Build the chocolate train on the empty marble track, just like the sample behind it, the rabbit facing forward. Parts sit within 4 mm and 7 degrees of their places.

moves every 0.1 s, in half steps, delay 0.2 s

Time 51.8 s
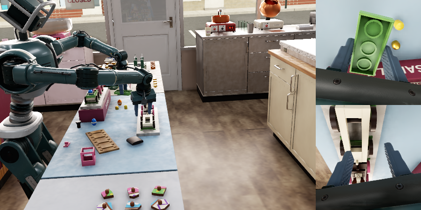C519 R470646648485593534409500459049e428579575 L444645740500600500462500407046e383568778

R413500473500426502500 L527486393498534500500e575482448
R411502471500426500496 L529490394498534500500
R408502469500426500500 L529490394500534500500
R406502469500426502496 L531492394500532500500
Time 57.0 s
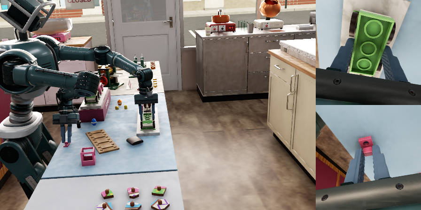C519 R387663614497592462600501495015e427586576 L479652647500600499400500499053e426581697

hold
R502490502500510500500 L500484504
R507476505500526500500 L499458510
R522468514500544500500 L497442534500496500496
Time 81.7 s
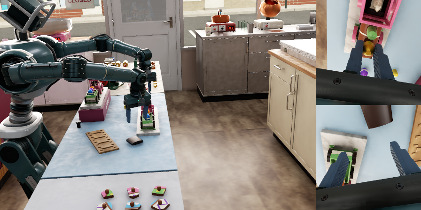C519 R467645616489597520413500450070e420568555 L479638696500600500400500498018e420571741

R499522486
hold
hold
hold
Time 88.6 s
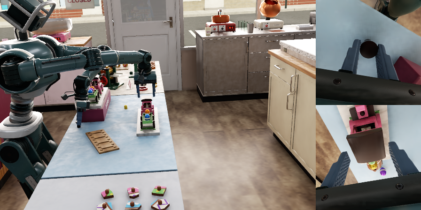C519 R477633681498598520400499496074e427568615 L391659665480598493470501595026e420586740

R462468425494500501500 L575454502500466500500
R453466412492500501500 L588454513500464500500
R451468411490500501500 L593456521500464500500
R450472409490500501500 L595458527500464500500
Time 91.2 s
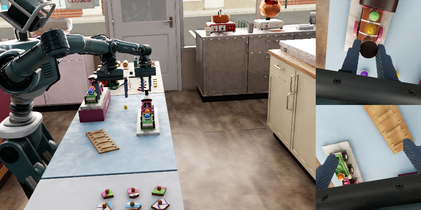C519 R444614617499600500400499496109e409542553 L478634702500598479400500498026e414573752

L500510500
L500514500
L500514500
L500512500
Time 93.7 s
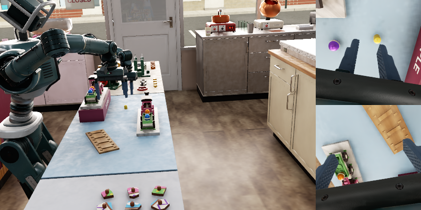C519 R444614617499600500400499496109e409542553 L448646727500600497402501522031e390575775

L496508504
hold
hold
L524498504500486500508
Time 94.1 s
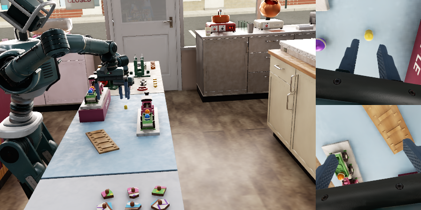C519 R444614617499600500400499496109e409542553 L446651729501600499403501524031e389576775

L551496507500472500500
L563496510500466500500e540494476
L565498511502464500500
R500500500 L565498511502462500500
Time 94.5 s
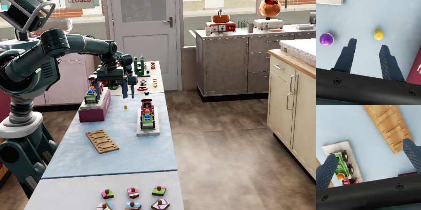C519 R444614617499600500400499496109e409542553 L456650731500600499400500504039e394575772

L565498511500464500500
L561502510500466500500
L551506507500470500500
L531504505
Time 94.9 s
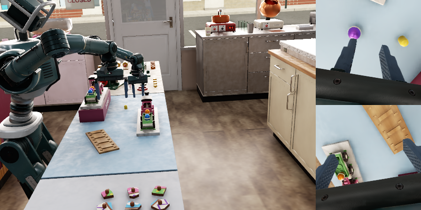C519 R444614617499600500400499496109e409542553 L468650733500600500402500480039e403576765

L510502503500496498500
hold
hold
L500518500502498500500
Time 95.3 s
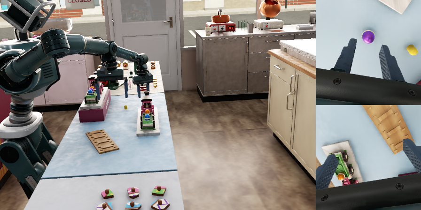C519 R444614617499600500400499496109e409542553 L472651734500600499404500473039e405577763

L500534500
L500544500
L502544500500500500496
L500536500
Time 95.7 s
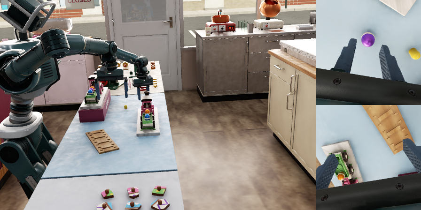C519 R444614617499600500400499496109e409542553 L472658734500600500404500472039e406580762

L500524500500500498496
L500512500
L500504500500500500496
hold
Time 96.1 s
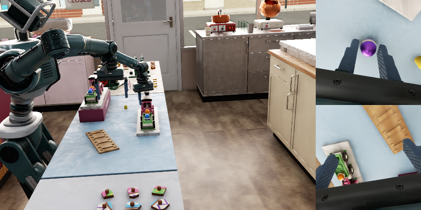C519 R444614617499600500400499496109e409542553 L472663734501600500404501472028e407582761

L500500500500500500496
hold
L500500500500500500496
L498496498
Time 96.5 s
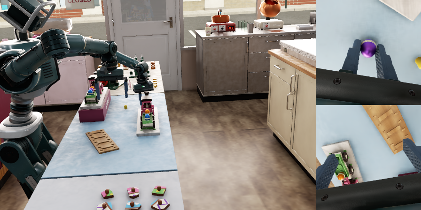C519 R444614617499600500400499496109e409542553 L472663734501600500404501472025e407582761

L483484494500500500496
L466470485500502500500
L452464463500504500500
L445464437500504500500
L454464420500506500500e502476500
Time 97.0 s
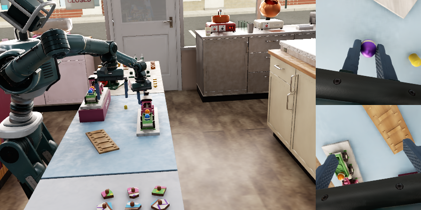C519 R444614617499600500400499496109e409542553 L466657730501600500404501473025e403579765

L467464411500508502500e520474482
L478466404500508502500e531482469
L486468403500508500500
L494468402498508500500
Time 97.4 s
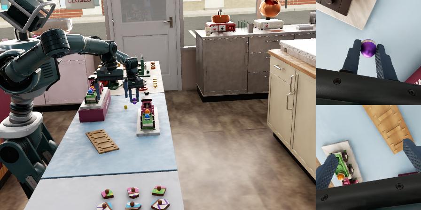C519 R444614617499600500400499496109e409542553 L458650711501600501402501478025e406575762

L498470400498510500500
L504472399500510500500
L510474400500508500500
L516476400498508500500
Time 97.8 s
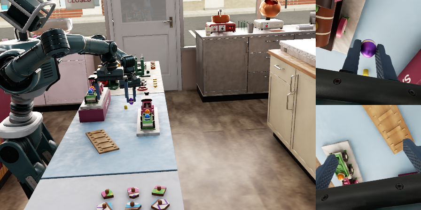C519 R444614617499600500400499496109e409542553 L457644692501600500401501484025e415573750

L518480402500510500500
L524484401500510500500e533492410
L532488402500508500500
L543494407500508500500
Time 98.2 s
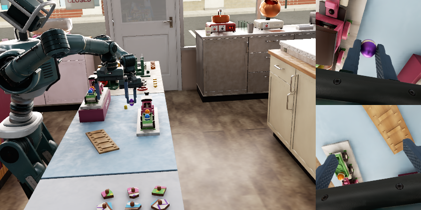C519 R444614617499600500400499496109e409542553 L460639671500600500400500491025e423572732

L554504416500508498500
L564518435498506498500
L566528455498504498500
L548532479
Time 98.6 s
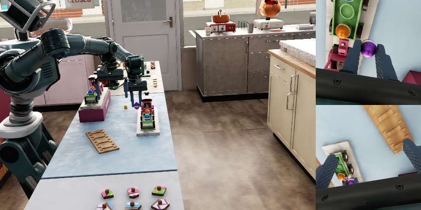C519 R444614617499600500400499496109e409542553 L472640650500600500400500497025e427575709

L528530495500502498500
L512518503
L504506502
hold
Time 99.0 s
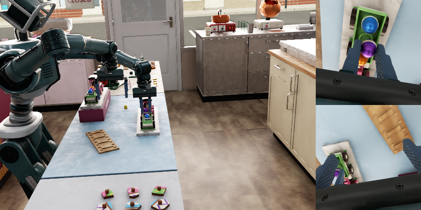C519 R444614617499600500400499496109e409542553 L479645647500600500400500498025e426579700

hold
L500502502
L502506502
L502510500
L500512500
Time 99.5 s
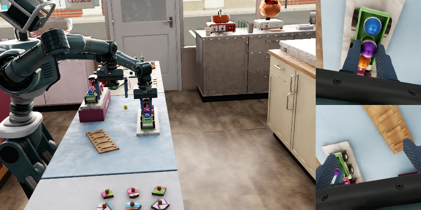C519 R444614617499600500400499496109e409542553 L479646647501600500400501498025e426579700

L500510500
L500510500
hold
hold
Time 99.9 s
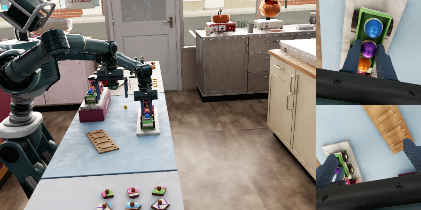C519 R444614617499600500400499496109e409542553 L479648647500600500400500498025e426581699

hold
L500500500500500500511
hold
hold
hold
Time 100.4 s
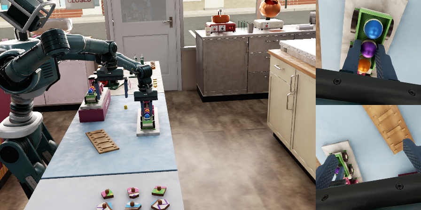C519 R444614617499600500400499496109e409542553 L479648647500600500400500498030e426581699

L500488500
L500466500
L498456500500496500500
L492464501500492500500
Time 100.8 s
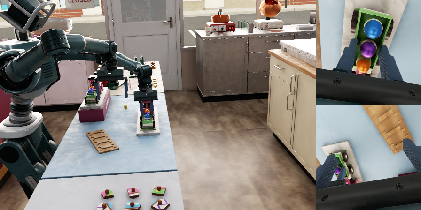C519 R444614617499600500400499496109e409542553 L479645647501600500400501498036e426579700

L488474501500486500500
L484480506500484502500
L479484512500480502496
L474484523500472500500
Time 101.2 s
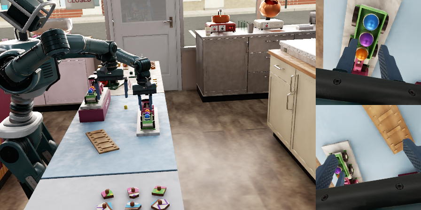C519 R444614617499600500400499496109e409542553 L477639648500600500401500490036e427575703

L464486542500460500500
L453490567500444500500
L445498588500432500500
L442506600500428500500
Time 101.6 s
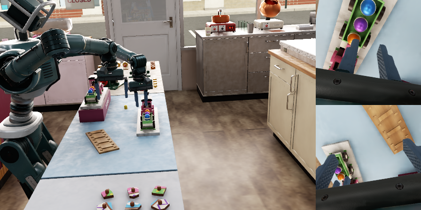C519 R444614617499600500400499496109e409542553 L469636657501600500408500461032e426572718

L444512606500428502500
L447518610500430502500e457490607
L451520612500430502500
L455522613500430500500
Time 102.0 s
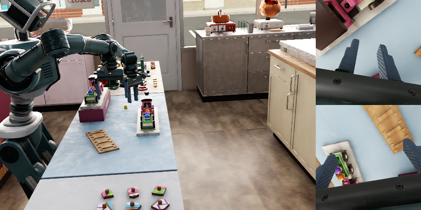C519 R444614617499600500400499496109e409542553 L459637676500600500436500423032e419569743

L457526613500432500500
L461528613500432502500
L465530612500430502500
L471532611500426500500
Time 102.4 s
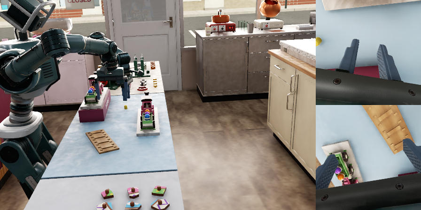C519 R444614617499600500400499496109e409542553 L449642700501600499482499402032e405571763

L482530602500432500500
L492524581500442502500
L504518556502454500500e475500515
L511510531502468500500
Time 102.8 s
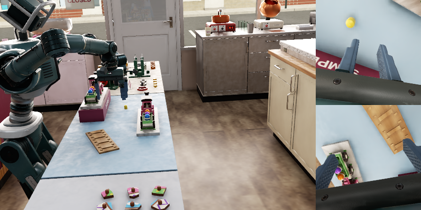C519 R444614617499600500400499496109e409542553 L444649723500600499533498406032e391574775

L512504515500482500500
hold
hold
hold
